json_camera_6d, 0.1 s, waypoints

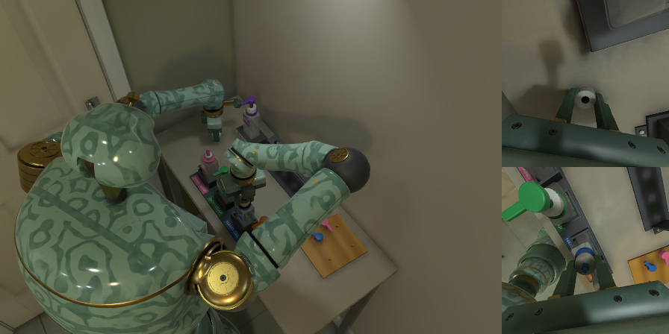R -19 91 1221, 1 56 83, 94 -28 18, 31. L -123 -117 1534, 1 58 82, 8 82 -57, 31. Base. Camera 2025, -1 -57 -82
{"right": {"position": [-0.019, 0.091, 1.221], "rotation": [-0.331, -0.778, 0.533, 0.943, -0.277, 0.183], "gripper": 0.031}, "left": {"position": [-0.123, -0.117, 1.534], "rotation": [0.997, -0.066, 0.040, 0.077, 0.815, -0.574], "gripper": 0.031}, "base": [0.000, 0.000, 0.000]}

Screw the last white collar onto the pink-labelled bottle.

{"right": {"position": [-0.019, 0.091, 1.222], "rotation": [-0.323, -0.783, 0.532, 0.946, -0.267, 0.182], "gripper": 0.019}, "left": {"position": [-0.123, -0.126, 1.522], "rotation": [0.998, -0.061, 0.033, 0.069, 0.818, -0.571], "gripper": 0.019}, "base": [0.000, 0.000, 0.000]}
